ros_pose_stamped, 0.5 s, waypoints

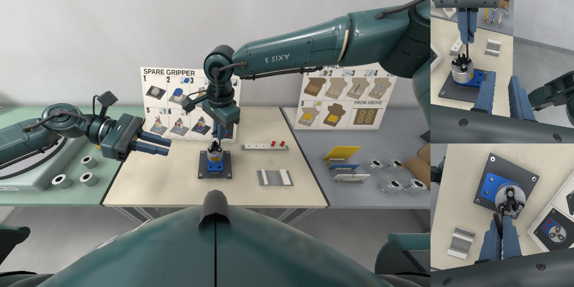R 436 -12 1023, 0 0 -100, 81 59 0, 4. L 350 131 1062, -2 -92 -39, -100 2 0, 20. Base. Head 0 48. Camera 108 0 1346, 67 0 -74, 0 -100 0
right_pose: {position: {x: 0.4357, y: -0.0125, z: 1.0227}, orientation: {x: 0.451, y: 0.892, z: -0.002, w: 0.001}}
right_gripper: {position: 0.0044}
left_pose: {position: {x: 0.3502, y: 0.1310, z: 1.0623}, orientation: {x: 0.585, y: -0.595, z: 0.385, w: 0.394}}
left_gripper: {position: 0.0196}
base: {forward: 0.0000, left: 0.0000, turn_left: 0.000}
head: {pan: 0.002, tilt: 0.838}

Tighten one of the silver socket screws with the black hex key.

right_pose: {position: {x: 0.4367, y: -0.0120, z: 1.0226}, orientation: {x: 0.678, y: 0.735, z: -0.001, w: 0.001}}
right_gripper: {position: 0.0000}
left_pose: {position: {x: 0.3505, y: 0.1308, z: 1.0622}, orientation: {x: 0.585, y: -0.595, z: 0.385, w: 0.394}}
head: {pan: 0.003, tilt: 0.838}
